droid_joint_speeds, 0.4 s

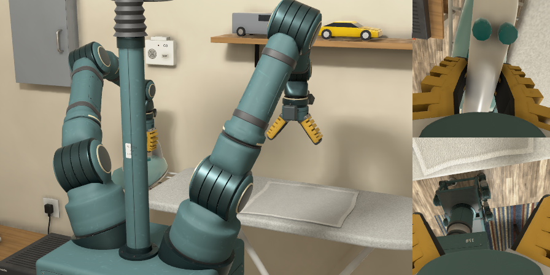R joints 0 12 6 111 -24 61 18, 473 -213 1113, 0 0 -100, 0 -100 0, 87. L joints 17 42 5 74 -26 62 -2, 631 358 994, 0 0 -100, -1 -100 0, 25. Torso joints 115. Camera -1028 -663 1521, 87 42 -25, 43 -90 -1

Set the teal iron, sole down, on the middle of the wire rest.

[0.00, 0.00, 0.00, 0.00, 0.00, 0.00, 0.00, 0.00, 0.01, 0.04, -0.01, 0.02, -0.01, -0.06, 0.01, 0.99, 0.000]
